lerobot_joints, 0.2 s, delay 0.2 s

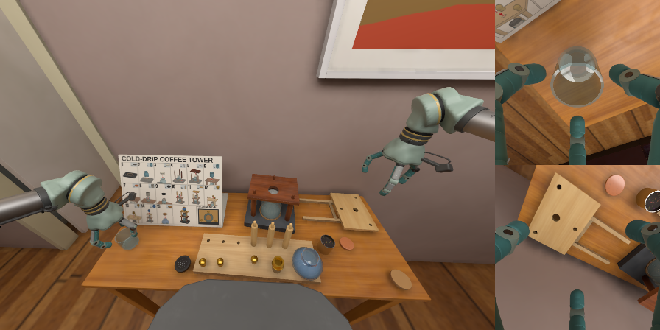R joints 111 57 -109 80 -114 110 76, 526 -428 268, 0 0 -100, -1 100 0, 105, tips 0 -61 146, 53 30 147, -53 30 147. L joints 88 77 -107 103 -120 85 -86, 403 469 83, 0 0 -100, 1 -100 0, 72, tips 0 44 147, 38 -22 146, -38 -22 147. Torso joints 358. Base. Camera 111 4 645, 78 3 -62, 4 -100 0
{"right_j1.pos": 111.4, "right_j2.pos": 56.6, "right_j3.pos": -109.0, "right_j4.pos": 80.3, "right_j5.pos": -114.1, "right_j6.pos": 110.5, "right_j7.pos": 75.5, "right_grip.pos": 74, "right_thumb_x.pos": 0.0, "right_thumb_y.pos": -60.5, "right_thumb_z.pos": 146.4, "right_index_x.pos": 52.6, "right_index_y.pos": 30.0, "right_index_z.pos": 146.7, "right_middle_x.pos": -52.5, "right_middle_y.pos": 29.8, "right_middle_z.pos": 146.9, "left_j1.pos": 88.3, "left_j2.pos": 76.6, "left_j3.pos": -107.1, "left_j4.pos": 103.4, "left_j5.pos": -119.6, "left_j6.pos": 84.9, "left_j7.pos": -86.4, "left_grip.pos": 51, "left_thumb_x.pos": 0.0, "left_thumb_y.pos": 44.0, "left_thumb_z.pos": 146.5, "left_index_x.pos": 38.1, "left_index_y.pos": -21.7, "left_index_z.pos": 146.4, "left_middle_x.pos": -38.1, "left_middle_y.pos": -22.1, "left_middle_z.pos": 146.8, "t1.pos": 358.4, "forward.pos": 0.0, "left.pos": 0.0, "turn_left.pos": 0.0}

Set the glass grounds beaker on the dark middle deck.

{"right_j1.pos": 111.4, "right_j2.pos": 56.6, "right_j3.pos": -109.0, "right_j4.pos": 80.3, "right_j5.pos": -114.1, "right_j6.pos": 110.5, "right_j7.pos": 75.6, "right_grip.pos": 74, "right_thumb_x.pos": 0.0, "right_thumb_y.pos": -61.2, "right_thumb_z.pos": 146.4, "right_index_x.pos": 53.3, "right_index_y.pos": 29.6, "right_index_z.pos": 146.4, "right_middle_x.pos": -53.0, "right_middle_y.pos": 29.3, "right_middle_z.pos": 146.9, "left_j1.pos": 84.9, "left_j2.pos": 75.5, "left_j3.pos": -107.4, "left_j4.pos": 102.0, "left_j5.pos": -119.4, "left_j6.pos": 80.6, "left_j7.pos": -84.5, "left_grip.pos": 37, "left_thumb_x.pos": 0.0, "left_thumb_y.pos": 32.0, "left_thumb_z.pos": 146.5, "left_index_x.pos": 28.1, "left_index_y.pos": -15.7, "left_index_z.pos": 146.4, "left_middle_x.pos": -27.1, "left_middle_y.pos": -16.1, "left_middle_z.pos": 146.8, "t1.pos": 358.4, "forward.pos": 0.2, "left.pos": 0.1, "turn_left.pos": 0.0}
